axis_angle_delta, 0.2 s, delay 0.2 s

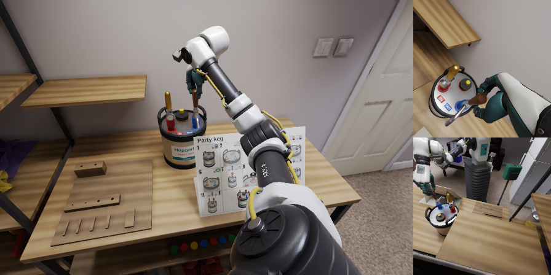R 466 -634 355, -2 -1 -100, 87 -49 -1, 32, tips 15 23 124, 24 70 126, 6 70 125, -10 41 62, -22 40 56. Base. Head -56 38. Camera 51 -79 699, 42 -65 -63, -83 -56 2

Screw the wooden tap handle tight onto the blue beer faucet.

position: 0.1 -0.2 0.1; rotation: 0.03 -0.02 1.00 39.9; gripper: 1.9; thumb: 0.0 0.7 0.0; index: -0.1 -0.9 -0.1; middle: 0.0 -0.1 0.0; ring: 0.0 0.0 0.4; little: 0.1 -0.1 0.4
base: 0.0 0.0 0.0
